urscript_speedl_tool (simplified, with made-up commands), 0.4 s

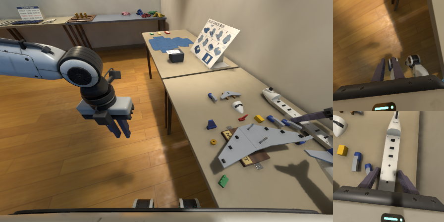R 679 446 341, -11 91 40, 97 0 26, 73. L -161 366 207, 0 100 0, 100 0 -2, 25. Base. Head 0 49. Camera 475, 0 75 66, 100 0 0

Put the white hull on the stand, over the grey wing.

right: speedl(in_tool([-0.008, 0.000, 0.018, 0.00, 0.00, 0.00]), a=5)
right: rq_move(110)
left: speedl(in_tool([0.000, 0.000, 0.000, 0.00, 0.00, 0.00]), a=5)
left: rq_move(205)
set_base([0.000, 0.000, 0.000])
set_head([0.00, 0.00])
